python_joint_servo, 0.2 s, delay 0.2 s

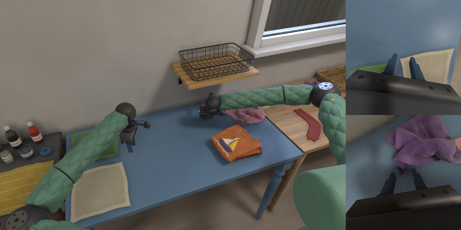R joints 100 37 -113 93 -117 64 -98, 948 -201 813, 51 -14 -85, -26 -97 0, 43. L joints 92 54 -88 104 92 -94 -70, 780 298 913, 0 0 -100, -86 50 0, 34. Torso joints 531. Base. Camera 24 387 1714, 72 -29 -64, -38 -93 -1
right.servo_j([1.744, 0.639, -1.976, 1.629, -2.038, 1.115, -1.708])
right.gripper.move(0.043)
left.servo_j([1.611, 0.934, -1.530, 1.806, 1.604, -1.632, -1.223])
left.gripper.move(0.034)
torso.move(0.531)
base.move(0.000, 0.000, 0.000)

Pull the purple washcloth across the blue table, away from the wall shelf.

right.servo_j([1.730, 0.632, -1.977, 1.602, -2.039, 1.100, -1.720])
right.gripper.move(0.040)
